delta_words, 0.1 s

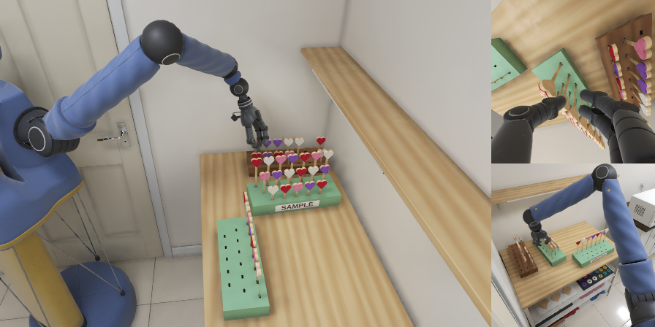R 62 862 1255, 33 92 -20, 42 4 91, 22, tips 0 -23 177, 15 21 178, -15 21 178. Base. Camera 1119, 0 61 79, 100 0 0

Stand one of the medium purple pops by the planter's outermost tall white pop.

R right 9 down 10 away 40 tipaway 1 ccw 9 tipleft 2t500500500i500500500m500500500 B500500500
